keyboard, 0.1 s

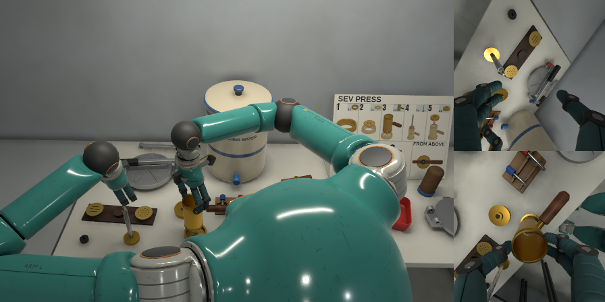R -88 753 688, 1 100 2, 67 0 -74, 47, tips 0 -33 145, 12 31 146, -12 31 146. L -279 684 693, -11 83 55, -51 -52 69, 88, tips 0 53 146, 12 -52 147, -12 -52 147. Base. Camera 906, 1 64 77, 100 -1 0

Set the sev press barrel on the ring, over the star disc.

R> f2 q2 x15 L> x1
